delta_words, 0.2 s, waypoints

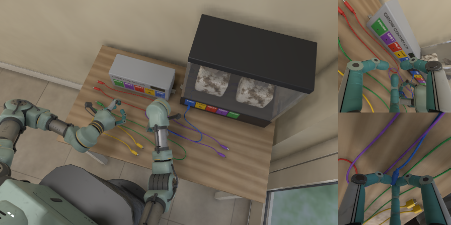R -12 1078 341, 0 100 0, -25 0 -97, 8, tips 0 -15 131, 7 7 131, -8 7 131. L -186 970 412, 42 47 78, 22 -88 41, 28, tips 0 22 133, 19 -11 132, -19 -11 133. Base. Camera 1101, 3 93 37, 100 -4 0

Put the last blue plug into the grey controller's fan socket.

R up 2 close 8t500508496i494493494m506495494 L right 0 tipaway 0 open 1t500500500i499500500m500500500
